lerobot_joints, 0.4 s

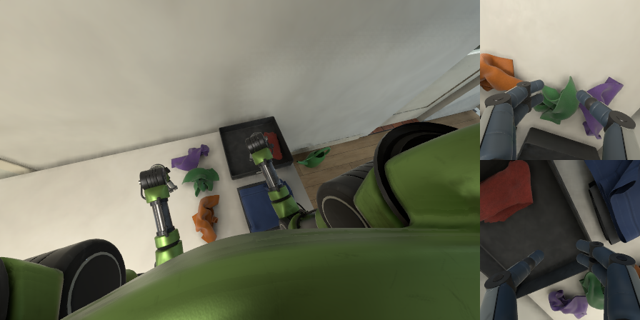R joints -9 -7 115 -23 -72 -146, 477 -206 181, 3 0 -100, -90 43 -3, 49, tips 0 -33 146, 12 32 147, -12 33 147. L joints 3 -15 122 -11 -69 -163, 428 251 182, 0 0 -100, 94 33 0, 48, tips 0 33 146, 12 -32 147, -12 -32 147. Torso joints 771. Base. Camera 95 -25 955, 42 -11 -90, -26 -97 0
{"right_j1.pos": -8.8, "right_j2.pos": -7.4, "right_j3.pos": 115.1, "right_j4.pos": -22.6, "right_j5.pos": -72.2, "right_j6.pos": -145.8, "right_grip.pos": 39, "right_thumb_x.pos": 0.0, "right_thumb_y.pos": -33.2, "right_thumb_z.pos": 145.7, "right_index_x.pos": 11.5, "right_index_y.pos": 32.4, "right_index_z.pos": 146.8, "right_middle_x.pos": -11.5, "right_middle_y.pos": 32.6, "right_middle_z.pos": 146.9, "left_j1.pos": 2.6, "left_j2.pos": -14.8, "left_j3.pos": 122.0, "left_j4.pos": -11.3, "left_j5.pos": -68.8, "left_j6.pos": -163.0, "left_grip.pos": 38, "left_thumb_x.pos": 0.0, "left_thumb_y.pos": 33.5, "left_thumb_z.pos": 145.8, "left_index_x.pos": 11.5, "left_index_y.pos": -32.0, "left_index_z.pos": 146.7, "left_middle_x.pos": -11.5, "left_middle_y.pos": -31.9, "left_middle_z.pos": 146.8, "t1.pos": 770.7, "forward.pos": 0.0, "left.pos": 0.0, "turn_left.pos": 0.0}

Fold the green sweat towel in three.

{"right_j1.pos": -8.0, "right_j2.pos": -7.2, "right_j3.pos": 114.7, "right_j4.pos": -22.0, "right_j5.pos": -71.8, "right_j6.pos": -146.4, "right_grip.pos": 39, "right_thumb_x.pos": 0.0, "right_thumb_y.pos": -33.2, "right_thumb_z.pos": 145.7, "right_index_x.pos": 11.5, "right_index_y.pos": 33.2, "right_index_z.pos": 146.6, "right_middle_x.pos": -11.5, "right_middle_y.pos": 33.3, "right_middle_z.pos": 146.5, "left_j1.pos": 1.7, "left_j2.pos": -14.5, "left_j3.pos": 121.7, "left_j4.pos": -12.0, "left_j5.pos": -69.1, "left_j6.pos": -162.2, "left_grip.pos": 39, "left_thumb_x.pos": 0.0, "left_thumb_y.pos": 33.8, "left_thumb_z.pos": 145.7, "left_index_x.pos": 11.5, "left_index_y.pos": -32.3, "left_index_z.pos": 146.8, "left_middle_x.pos": -11.5, "left_middle_y.pos": -31.6, "left_middle_z.pos": 146.9, "t1.pos": 770.7, "forward.pos": -31.9, "left.pos": 95.2, "turn_left.pos": 0.0}
